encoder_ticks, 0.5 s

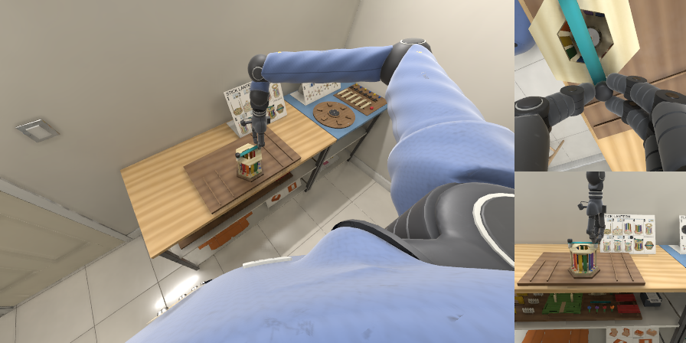R joints 84 45 -95 105 -82 -7 159, 728 -257 212, 1 0 -100, 99 -16 1, 12, tips 0 -17 176, 15 17 178, -15 17 178. Torso joints 862. Base. Head -20 55. Camera 126 -32 886, 53 -19 -82, -34 -94 0
3004,2560,961,3240,1120,1966,3855,12,0,-17,176,15,17,178,-15,17,178,862,0,0,2048,1822,2675

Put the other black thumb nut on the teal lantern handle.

3004,2560,961,3241,1120,1966,3851,20,0,-22,177,15,22,178,-15,23,179,862,0,0,2048,1824,2675
